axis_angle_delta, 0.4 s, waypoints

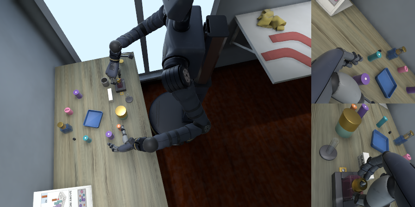R 425 25 91, 0 -1 -100, 31 95 -1, 34, tips 15 22 124, 24 71 125, 6 70 125, -10 40 63, -22 39 57. L 373 417 147, 64 -70 -32, -58 -71 40, 96, tips 15 12 123, 21 -106 124, 4 -106 125, -13 -107 122, -28 -104 102. Base. Camera 120 673 1107, 5 -43 -90, -100 -4 -3

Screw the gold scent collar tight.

right position: -0.1 -0.1 0.0; rotation: 0.01 0.00 1.00 41.2; gripper: 2.4; thumb: 0.0 0.5 0.0; index: 0.0 -0.6 0.0; middle: 0.0 -0.4 0.0; ring: 0.0 0.0 0.2; little: 0.1 0.0 0.2
left position: -0.1 0.0 0.1
base: 0.0 0.0 -0.1
